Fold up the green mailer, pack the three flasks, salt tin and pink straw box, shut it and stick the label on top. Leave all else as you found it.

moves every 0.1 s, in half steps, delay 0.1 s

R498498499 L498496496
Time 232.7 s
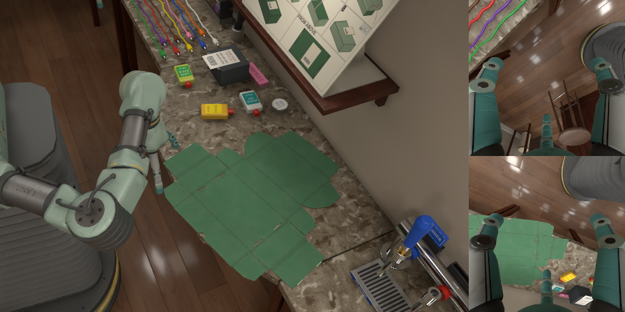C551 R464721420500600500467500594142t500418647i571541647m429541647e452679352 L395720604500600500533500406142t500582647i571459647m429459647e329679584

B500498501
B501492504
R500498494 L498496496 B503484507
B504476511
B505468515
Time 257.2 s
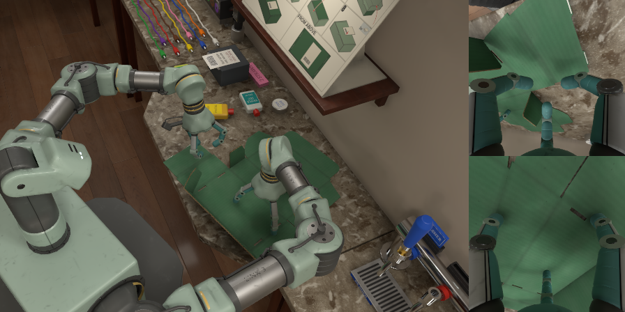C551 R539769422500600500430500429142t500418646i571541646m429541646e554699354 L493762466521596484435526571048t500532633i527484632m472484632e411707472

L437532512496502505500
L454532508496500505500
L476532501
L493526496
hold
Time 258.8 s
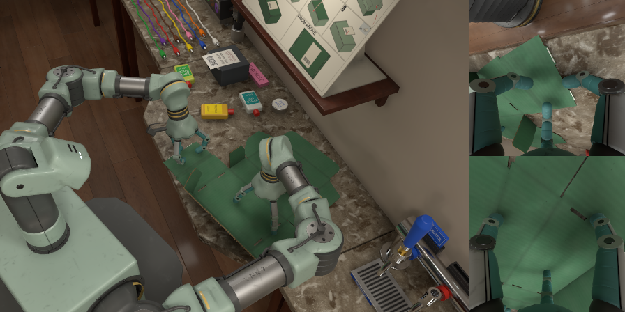C551 R539769422500600500430500429142t500418647i571541647m429541647e554699354 L482770466517597481434525570050t500535633i527484632m472484632e403711473

L512462489
Rm513492504 L516454484t500494498
Ri480490505 L521452481t500493498
Rt500506502 L528450474500502500500t500491497
L533454467t500490497
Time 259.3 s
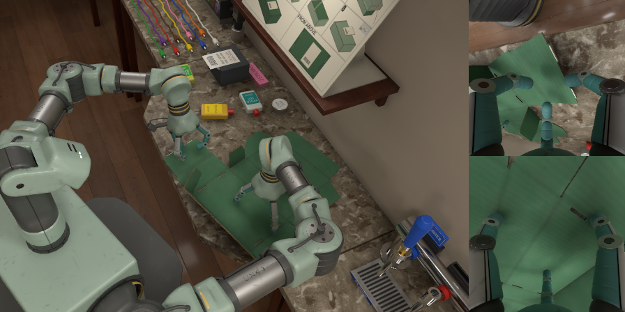C551 R539769422500600500430500429142t500418647i571541647m429541647e554699354 L483763465517597481433525570052t500538635i527484632m472484632e404707473

L538460461t500489497
L540470458t500489498
Ri479490506 L539482460
L533490467t500494502
L516486487497500497500t500499503
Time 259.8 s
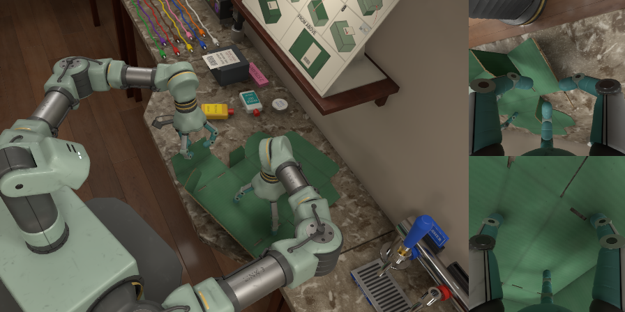C551 R539769422500600500430500429142t500418646i571541646m429541647e554699354 L489755459516597482434525571045t500527631i527484632m472484632e410704473

Rt500507503 L495482509495500496500t500501504
L472498534492500494500t500503502
L453522552492500491500t500503500
L447552557492500491500t500505499
Ri480490507 L454570548491500492500
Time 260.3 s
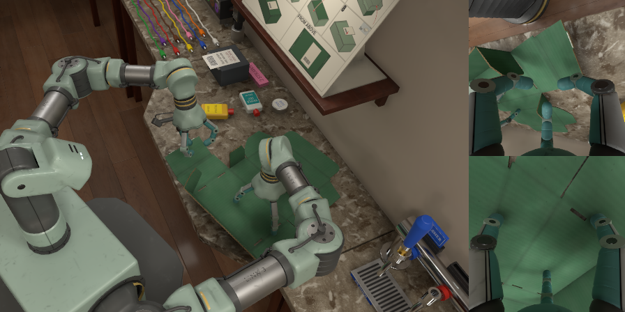C551 R539769422500600500430501428142t500418647i571541646m429541646e554699354 L488754461519596478434529570045t500527634i527484632m472484632e407704473

Rt500506502m514492505 L482570519494500495500t500503499
L511558491
L530528468495500496500
Rt500505502i479489506 L539496460494500495500
L536464460492500491500
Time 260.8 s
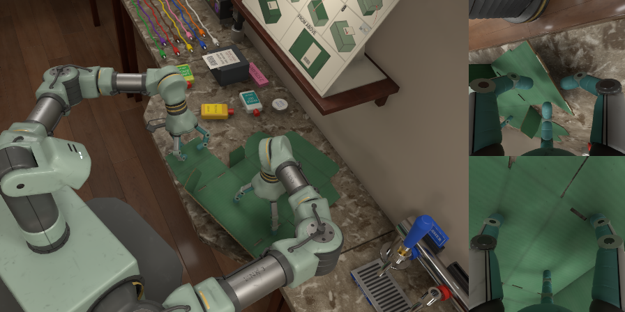C551 R539769422500600500430500429142t500418647i571541647m429541646e554699354 L484766464523594474436535568048t500532632i527484632m472484632e401711472

L534442463489500488500
Rt500505502i480489506 L534426460488500487500
L537418456486500488500
Rt500504502 L545418446488500490500
L554422439489500491500
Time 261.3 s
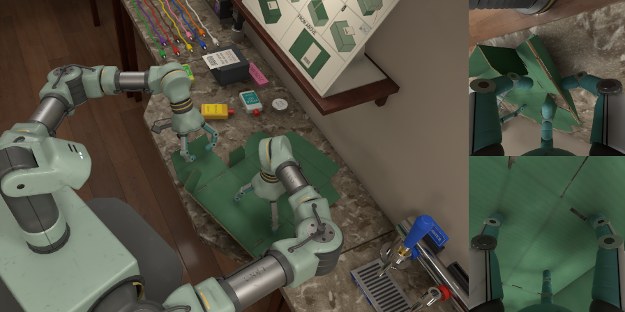C551 R539769422500600500430500429142t500418647i571541647m429541647e554699354 L491756456530590468439544566048t500533633i527484632m472484632e404710473

Rt500504501 L564436431
Rm514492505 L569452425
Ri480490505 L572470424
Rt500504501 L566482430
L537480463502500501500
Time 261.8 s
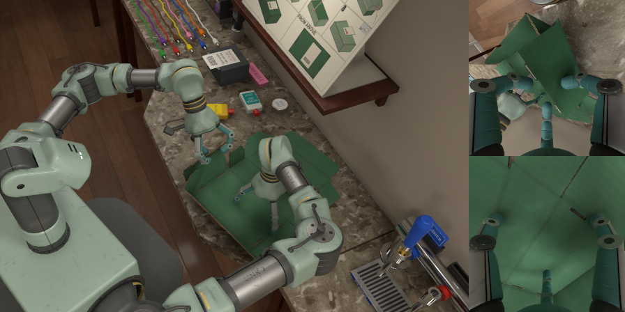C551 R539769422500600500430500429142t500418647i571541647m429541647e554699354 L503743443533587464440549563048t500533633i527484632m472484632e416708472

L500472500505500504500t500499500
Rt500504502 L464464540508500506500t500499500
L445464559508500506500t500499500
L455474551505500507500
Ri480490506 L473486529
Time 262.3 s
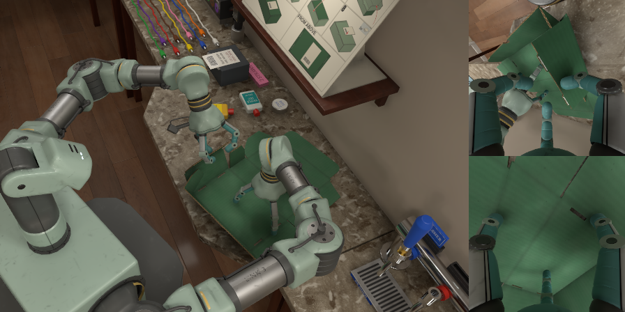C551 R539769422500600500430500428142t500418647i571541646m429541647e554699354 L503738443531589467439546565048t500532632i527484632m472484632e418703472

hold
L499498504
Lt500501500
hold
Rt500501500i500500501m500501500
hold
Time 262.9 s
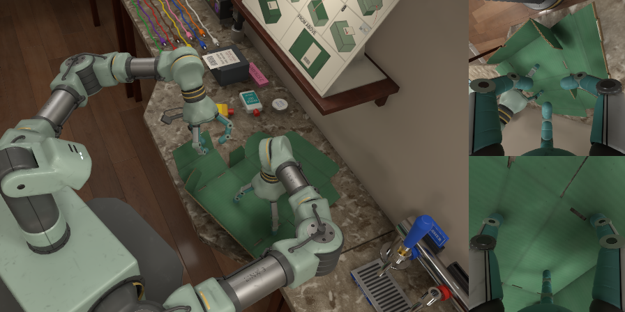C551 R539769422500600500430500428142t500418647i571541646m429541647e554699354 L499736447529590467438544565048t500532632i527484632m472484632e415701473

hold
Ri499499500m500499500
hold
hold
Ri498498501
Rm501498501
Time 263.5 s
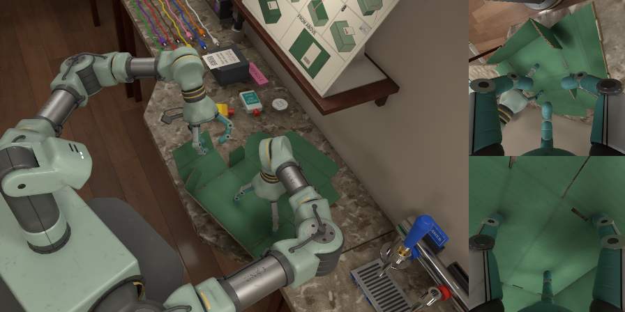C551 R539769422500600501430501429142t500418646i573543645m428543646e554699354 L499736447529590467438544565048t500532632i527484632m472484632e415701473

Rt500500501i497497502m501497501
R498526493t500501500i490493501m509493501 L503496497503504500500t500503505i508495510m493495510
R498510496i487492501m512492501 L505490494506512500500t500513513i514492514m487492514
R501496498t500501500i486492502m513492501 L510492488508522499500t500521513i521488512m480488512
R504482498499504502500i484491503m515491503 L513504482511534499500t500528509i522487506m478487506
R507476495502510501500i484491502m515491502 L514516478513542500500t500526503i520489502m480488502
R509472492503516503500i487492501m513492501 L513524475516546500500m487492500
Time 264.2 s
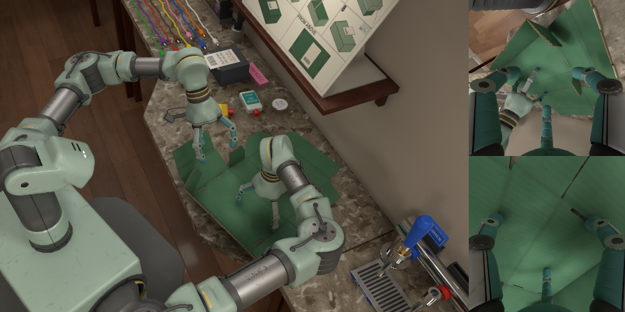C551 R540768422500600500429500429131t500418646i560535646m440535646e554698354 L501736446526591468448541575101t500557648i551470647m449471647e417699472

R510474488502522504500i489493500m511494500 L513524472516548500500
R516484484503528505500i489493500m511494500 L513526472516548500500
R519494484502532507500i489494500m511494500 L515528473516548500500
R521500484502534507500i489494499m511494499 L516530474516548500500
R523500485502536507500i489494494m510494495 L516530474517550499500
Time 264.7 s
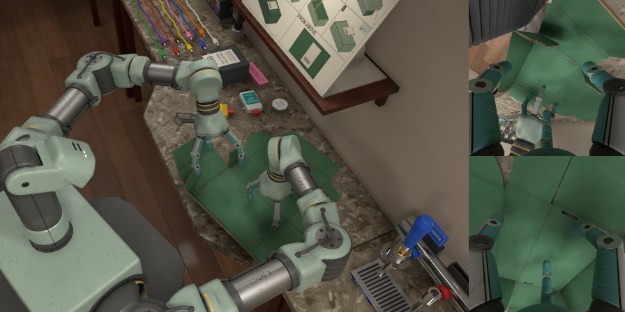C551 R543765420497600502418498442105t500419647i543525646m457525646e556697350 L504742441515595471476532592123t500570647i560466647m440465647e425697471

R523502485505536507500i490494491m510494491 L515530473515550497500
R522502487505536507500t500501501i491495490m510494490 L513530475515548497500
R522502487505536507500t500522502i488493497m513492497 L513530475516548500500
R520500488502538507500t500512500i498499497m502499497 L513530475516548500500
R522500487502538507500t500516499i499499496m501499496 L513528475516548500500
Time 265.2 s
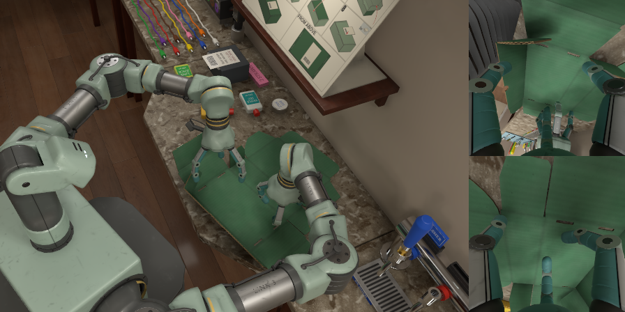C551 R547766418493600506407495464072t500430649i527516637m473516638e558700345 L507749436507597478508522597123t500570647i560466647m440465647e433696468

R520500488502538507500t500514498 L513528475516548500500
R520500488503536505500t500517499 L513530475516548500500
R520500488503536505500t500515499 L513530472517548499500
R522500490503536505500t500511500 L513530472517548499500
R522500490503536505500t500511495 L512530473515550497500
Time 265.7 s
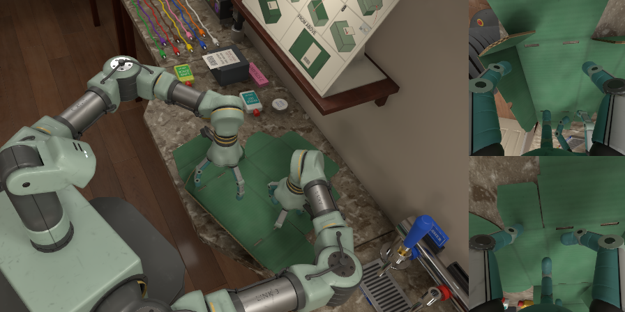C551 R552766416490599510401491489058t500452646i528516633m473516633e560703340 L510755432501599487540511591123t500570647i560466647m440465647e442694464

R522498490505538507500t500510492 L513530475514550499500
R522498490505538507500t500496501 L512532476514548499500
R522498490504536508500t500498501 L512536476516546500500
R522498490502536507500t500503497 L508540481513536500500
R523498491502536507500t500512490 L505542488508522499500
